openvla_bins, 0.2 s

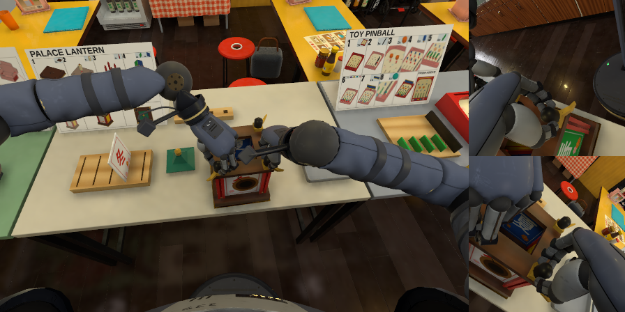R 88 9 569, 1 56 83, -21 -81 55, 17, tips 15 30 124, 24 63 126, 6 62 125, -10 40 63, -21 39 57. L -42 23 559, -1 56 83, -83 -47 31, 18, tips 14 -30 123, 24 -63 125, 7 -64 124, -10 -40 62, -21 -39 56. Base. Head 0 56. Camera 694, 0 -56 -83

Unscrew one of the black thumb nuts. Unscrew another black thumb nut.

128 129 128 128 86 64 6 128 129 128 128 127 128 128 127 128 128 128 127 128 128 127 129 127 128 130 85 64 8 128 128 128 128 129 128 128 128 128 128 128 127 128 128 127 128 128 128 128 128
